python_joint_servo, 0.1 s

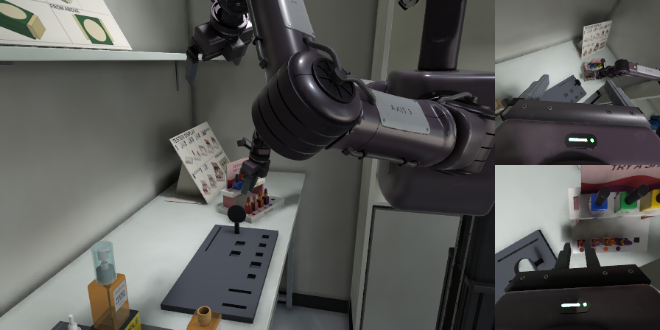R joints 103 60 -118 104 -64 -16 -25, 529 -325 119, 32 -12 -94, -38 -92 -1, 26. L joints 104 45 -50 102 -83 14 -55, 510 67 544, 43 -65 -62, -63 -71 31, 110. Torso joints 766. Base. Camera 265 804 559, 22 -93 -29, -97 -23 0
right.servo_j([1.802, 1.040, -2.058, 1.822, -1.113, -0.274, -0.434])
right.gripper.move(0.026)
left.servo_j([1.808, 0.782, -0.880, 1.774, -1.454, 0.248, -0.960])
left.gripper.move(0.110)
torso.move(0.766)
base.move(0.000, 0.000, 0.000)

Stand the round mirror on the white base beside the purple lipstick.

right.servo_j([1.891, 1.005, -2.062, 1.868, -1.148, -0.207, -0.455])
right.gripper.move(0.030)
left.servo_j([1.816, 0.778, -0.881, 1.765, -1.459, 0.251, -0.962])
torso.move(0.763)
